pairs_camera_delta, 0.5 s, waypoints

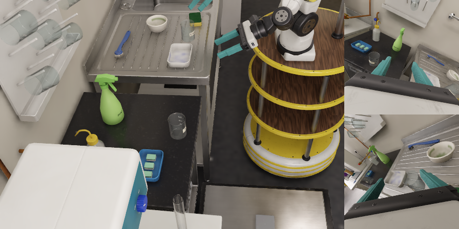R 119 -543 1942, -68 74 -2, -36 -31 88, 110. L 188 -263 1523, -86 36 37, -7 -80 59, 65. Camera 2091, -9 -69 -72

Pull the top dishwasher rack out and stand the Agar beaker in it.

R: position x=+0 y=+0 z=+0 | L: position x=-25 y=+199 z=+23 rotation rx=+20.8 ry=-4.4 rz=-20.1
